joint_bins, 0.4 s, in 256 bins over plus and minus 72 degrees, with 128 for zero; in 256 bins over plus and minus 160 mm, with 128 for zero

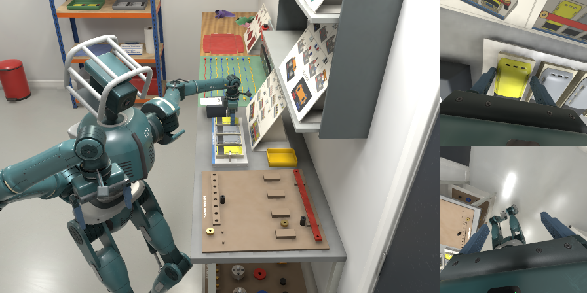R joints 150 58 -111 100 -53 115 -118, 349 -306 402, 0 0 -100, -30 -95 0, 110. L joints 101 129 -98 68 -96 87 -23, 7 751 59, 0 0 -100, 61 -79 0, 74. Torso joints 393. Base. Camera 998 -727 1094, -48 67 -56, 81 59 1

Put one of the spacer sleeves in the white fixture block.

128 128 128 128 128 128 128 255 123 132 135 144 129 133 143 160 128 128 128 128
